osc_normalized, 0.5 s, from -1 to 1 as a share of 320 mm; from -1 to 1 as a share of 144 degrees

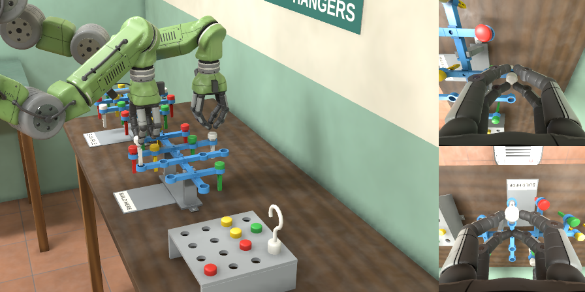R 397 -58 1022, 0 0 -100, -2 100 0, 19, tips 18 -17 146, 18 18 146, -18 6 142, -18 -6 142. L 608 42 987, 0 0 -100, 100 1 0, 3, tips 18 9 147, 18 -9 147, -18 -9 146, -18 10 147. Base. Camera 76 -1335 1584, 34 84 -41, 93 -38 0

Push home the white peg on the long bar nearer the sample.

[0.005, 0.002, -0.138, 0.000, 0.000, 0.002, 0.93, 0.000, 0.000, 0.000, 0.000, 0.000, 0.000, 0.000, 0.000, 0.000, 0.000, 0.000, 0.000, 0.000, -0.003, -0.017, 0.000, 0.000, 0.000, 0.96, 0.000, 0.000, 0.000, 0.000, 0.000, 0.000, 0.000, 0.000, 0.000, 0.000, 0.000, 0.000, 0.000, 0.000, 0.000]
